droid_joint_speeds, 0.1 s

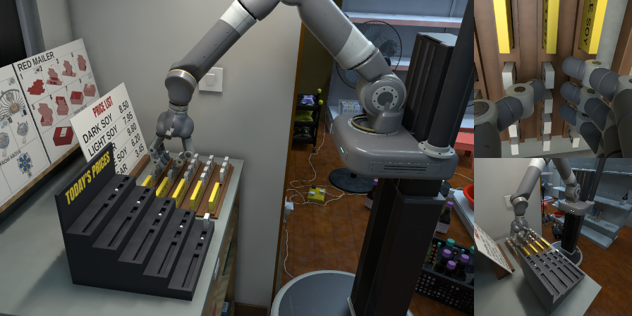R joints 5 40 4 98 -16 38 1, 677 -29 942, 17 -2 -99, 98 -13 17, 16, tips 0 -21 176, 30 19 178, 0 19 178, -30 19 178. Torso joints 822. Base. Camera 478 1088 1541, -1 -89 -46, -100 -1 4

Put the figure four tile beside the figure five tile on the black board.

[0.00, 0.07, -0.01, -0.02, 0.01, -0.05, 0.01, 0.89, 0.000, 0.000, 0.000, 0.000, 0.000, 0.000, 0.000, 0.000, 0.000, 0.000, 0.000, 0.000, 0.000, 0.000, 0.000, 0.00]
